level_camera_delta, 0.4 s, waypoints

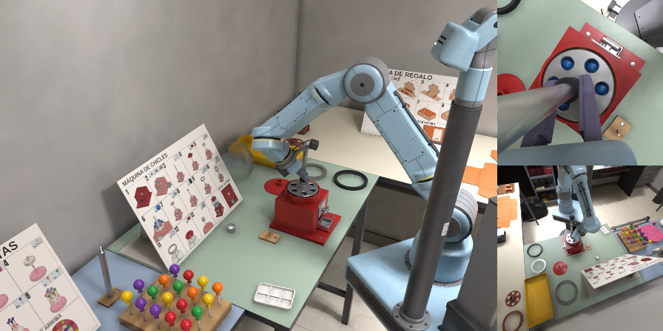R 174 738 1196, 62 76 18, 27 0 -96, 23. Base. Camera 918, 0 50 86, 100 0 0

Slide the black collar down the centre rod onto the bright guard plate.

R500508500500500500478 B500500500
